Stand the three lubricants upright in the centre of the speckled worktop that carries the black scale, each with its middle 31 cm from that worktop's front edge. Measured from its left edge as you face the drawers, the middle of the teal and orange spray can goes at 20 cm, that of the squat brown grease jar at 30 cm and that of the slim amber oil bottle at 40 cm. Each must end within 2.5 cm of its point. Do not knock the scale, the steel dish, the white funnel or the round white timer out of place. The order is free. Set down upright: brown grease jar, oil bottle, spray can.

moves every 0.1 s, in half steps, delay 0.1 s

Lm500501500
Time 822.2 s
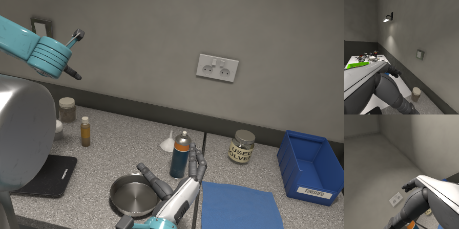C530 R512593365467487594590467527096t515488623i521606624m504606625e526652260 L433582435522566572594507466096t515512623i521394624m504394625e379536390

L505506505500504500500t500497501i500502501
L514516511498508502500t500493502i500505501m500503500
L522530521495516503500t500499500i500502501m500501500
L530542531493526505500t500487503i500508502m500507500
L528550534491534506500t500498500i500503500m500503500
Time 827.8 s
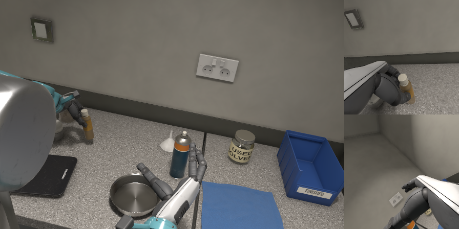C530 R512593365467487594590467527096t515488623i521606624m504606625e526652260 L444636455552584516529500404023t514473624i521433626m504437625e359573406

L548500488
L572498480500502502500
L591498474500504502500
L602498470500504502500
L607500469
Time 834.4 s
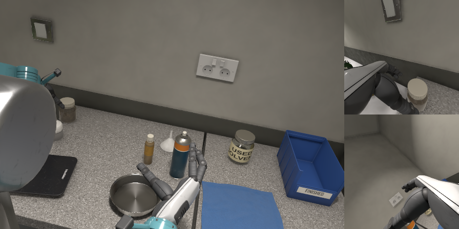C530 R512593365467487594590467527096t515488623i521606624m504606625e526652260 L409639488542583537566500425092t515506625i521400626m504398625e356575404

L528552522m500505500
L519536514t500501499i500501499m500505500
L512522509m501500500
L505510503t500494501i500504501m500502500
Lt500499500i500502500m500502500
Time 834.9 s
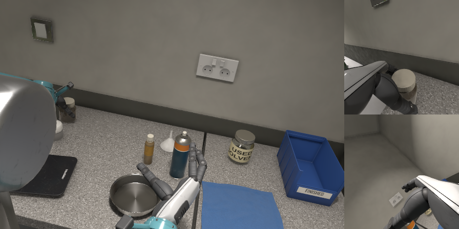C530 R512593365467487594590467527096t515488623i521606624m504606625e526652260 L416651493542583537566500425081t515501625i521405625m504404625e362584412

Lt500495500i500504500
L500500500500502500500t500488500i500508500m500504500
Lt500499500i500501500m500504500
Lt500497500i500505500m500509500
Lt500494499i500498499m500512500
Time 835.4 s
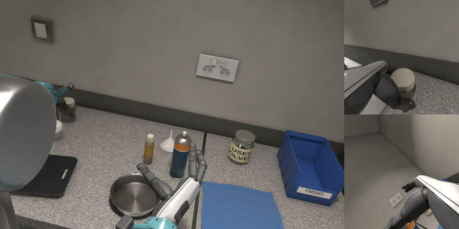C530 R512593365467487594590467527096t515488623i521606624m504606625e526652260 L416651493543583536565500424068t515493625i521411626m504409625e362584412

Li500497499m500511500
Lt500499500i500501500m500501500
Lt500490500i500510500m500503499
Lt501480498i500516499m500507498
L500498500t501477497i500514499m500509498
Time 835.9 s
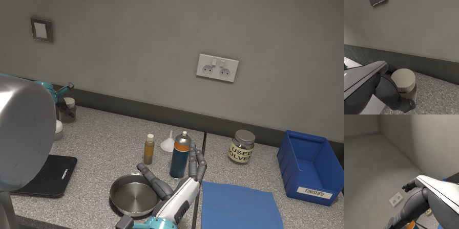C530 R512593365467487594590467527096t515488623i521606624m504606625e526652260 L416651493543583536565500424062t515491625i521415625m504414625e362585412

L500486500t501474496i499516498m500511498
L500470500i499517499m501511499
L500458500
L500456500t502475496
L500472500
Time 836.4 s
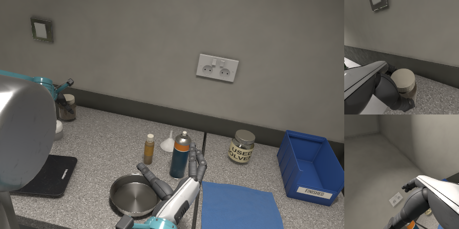C530 R512593365467487594590467527096t515488623i521606624m504606625e526652260 L416646493543583536565500424060t515490625i521416625m504415625e361583411

hold
hold
hold
L510498490
L523498478500502500500
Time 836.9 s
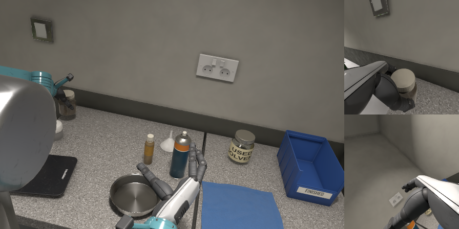C530 R512593365467487594590467527096t515488623i521606624m504606625e526652260 L417643493543583536565500424060t515490624i521416626m504415626e360582410

L542498464500504500500
L560498449500506500500e505514507
L572498439500510500500e506520509
L579498435500512500500
L580498431500514500500
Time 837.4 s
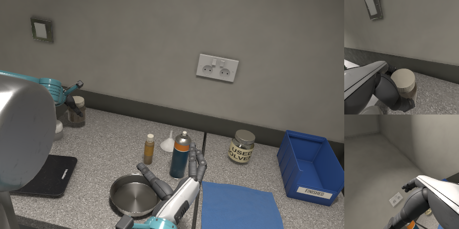C530 R512593365467487594590467527096t515488623i521606624m504606625e526652260 L431642481544583534561500420060t515490624i521416626m504415626e361584411

L580498431500514500500
L580498431498514500500
L582500431498514500500
L582500431500514500500
L579500433500514500500
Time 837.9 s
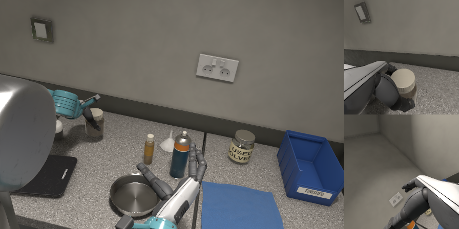C530 R512593365467487594590467527096t515488623i521606624m504606625e526652260 L452642462548583528550500414060t515490624i521416626m504415626e369593417

L572506438500512502500
L567510443500510500500
L557518451498508500500
L545524460498506500500e549534510
L530528474
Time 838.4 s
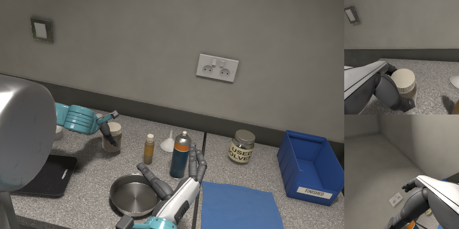C530 R512593365467487594590467527096t515488623i521606624m504606625e526652260 L471645445550583523542500409060t515490624i521416626m504415626e386609424

L517530485500502500500
L508526493
L500518498
L498510500
hold
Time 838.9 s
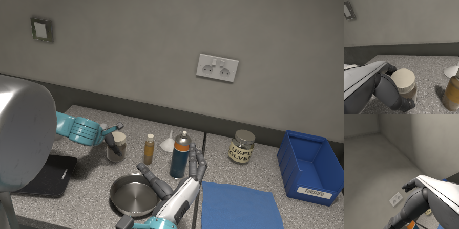C530 R512593365467487594590467527096t515488623i521606624m504606625e526652260 L473651443550583523541500409060t515490624i521416626m504415626e389612424

hold
Lt501487499i500508499m500506499
Lt499500500i499500500m500500501
Lt500501500i500499500m500499500
Lt500501500i500498500m500498500
Lt500501500i500498500m500498500
Lt500502500i500497500m500497500
Lt500509500i500492500m500492500
Lt500507500i500494500m500494500
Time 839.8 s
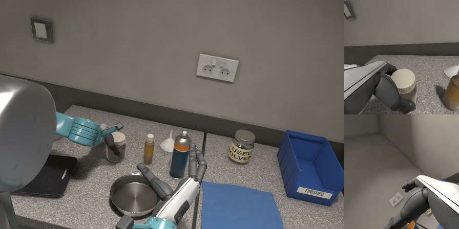C530 R512593365467487594590467527096t515488623i521606624m504606625e526652260 L473651443550583523541500409071t515496625i521410626m504410626e388612424

Li500496500
hold
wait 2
L498488498
L495470497i500499500
L495442493500504500500
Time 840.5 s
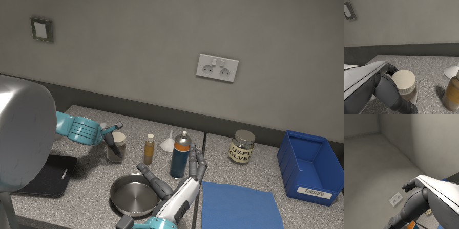C530 R512593365467487594590467527096t515488623i521606624m504606625e526652260 L473648443551583522541500409080t515501624i521406626m504406626e388611424

L501420488500508500500m500499500
L522410484500514500500
L545410481500518500500t500501500i500499500m500498499
L568422478500522500500
L581436474500524500500
